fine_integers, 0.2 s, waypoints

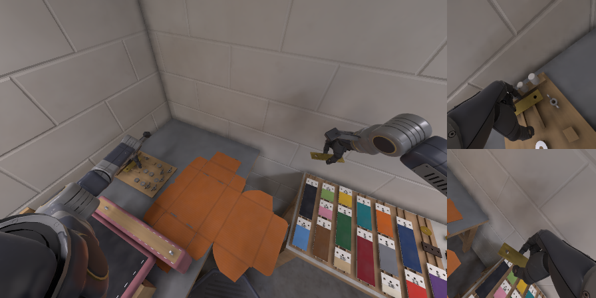R 521 -280 302, 0 0 -100, 100 1 0, 14, tips 15 27 124, 15 66 126, 7 45 63, -10 43 56, -22 42 51. L 555 556 41, -1 -1 -100, -30 -95 1, 44, tips 15 -7 125, 15 -87 125, 6 -44 74, -10 -40 66, -21 -39 59. Base. Camera 112 13 740, 66 10 -75, 16 -99 0
52084,-28031,30172,22123,22259,-27,1408,1540,2655,12425,1533,6646,12563,654,4478,6297,-983,4264,5602,-2190,4213,5057,55524,55582,4139,30959,-4834,-91,4388,1461,-663,12451,1479,-8744,12550,631,-4358,7380,-968,-3993,6589,-2122,-3937,5938,0,0,0

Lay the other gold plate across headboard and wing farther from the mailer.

52094,-28016,30200,22123,22259,-28,0,1607,3848,12129,1694,5422,12255,654,4481,6290,-1000,4246,5596,-2140,4173,5081,55669,55674,3192,30976,-4850,-61,4394,1456,-715,12448,1483,-8687,12549,629,-4358,7389,-974,-4006,6559,-2104,-3939,5975,1,-4,-3
